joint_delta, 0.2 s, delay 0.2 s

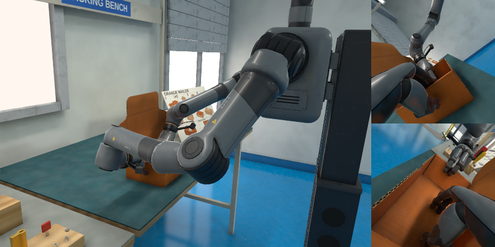R joints 49 49 -73 95 91 -41 -45, 512 -68 838, 0 0 -100, 6 100 0, 52, tips 17 13 123, 27 82 124, 6 80 124, -13 40 64. L joints 17 39 -25 87 111 -67 -83, 494 105 879, 0 -54 -84, -1 84 -54, 18, tips 17 -35 122, 25 -69 126, 6 -70 125, -13 -41 61. Torso joints 749. Base. Camera -16 931 1299, 39 -89 -24, -91 -41 4

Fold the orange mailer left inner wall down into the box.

R496490496483502500490497t500502500i500498500m500500501r500500501 L524534449562409540599497t500500500i500504499m500503499r500500501 B500500500
